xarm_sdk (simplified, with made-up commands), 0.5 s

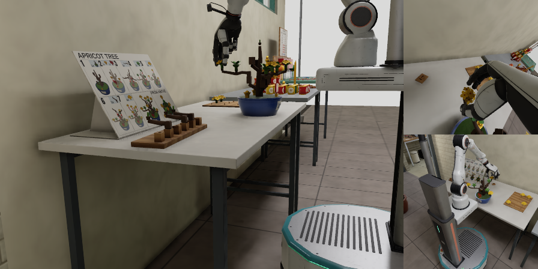R 602 -1 971, 3 3 -100, 59 -81 -1, 62, tips 22 25 177, 34 108 178, 9 108 178, -14 57 93, -30 55 84. Base. Camera 70 1471 945, 39 -90 -19, -92 -39 -2
arm.set_servo_cartesian([601.7, -0.6, 971.2, -179.4, -2.2, 35.8])
arm.set_gripper_position(384)
arm.move_thumb(21.8, 24.8, 176.5)
arm.move_index(34.2, 107.8, 177.9)
arm.move_middle(8.8, 107.6, 177.8)
arm.move_ring(-14.2, 57.4, 92.9)
arm.move_little(-30.4, 55.4, 83.7)
base.move(0.0, 0.0, 0.0)

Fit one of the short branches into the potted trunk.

arm.set_servo_cartesian([602.4, -0.4, 996.6, -179.4, -2.2, 35.8])
arm.set_gripper_position(385)
arm.move_thumb(21.9, 24.7, 176.5)
arm.move_index(34.2, 107.1, 177.9)
arm.move_middle(8.7, 107.6, 177.8)
arm.move_ring(-14.2, 57.2, 93.4)
arm.move_little(-29.8, 55.5, 84.4)
